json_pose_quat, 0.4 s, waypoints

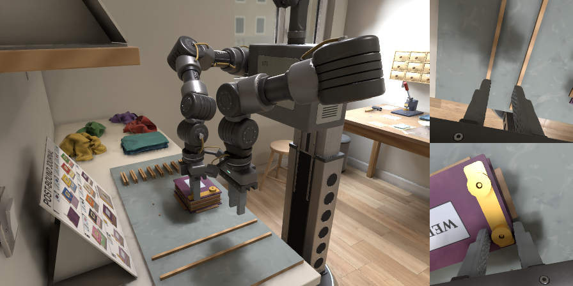R 489 65 894, 0 0 -100, 14 99 0, 32. L 456 265 952, 0 0 -100, 0 -100 0, 29. Base. Camera 790 785 1371, -43 -83 -36, -88 47 -1
{"right": {"position": [0.489, 0.065, 0.894], "rotation": [0.001, 0.070, 0.998, -0.002], "gripper": 0.032}, "left": {"position": [0.456, 0.265, 0.952], "rotation": [0.000, 1.000, 0.001, -0.001], "gripper": 0.029}, "base": [0.000, 0.000, 0.000]}

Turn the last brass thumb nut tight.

{"right": {"position": [0.489, 0.065, 0.895], "rotation": [0.000, 0.039, 0.999, -0.002], "gripper": 0.018}}
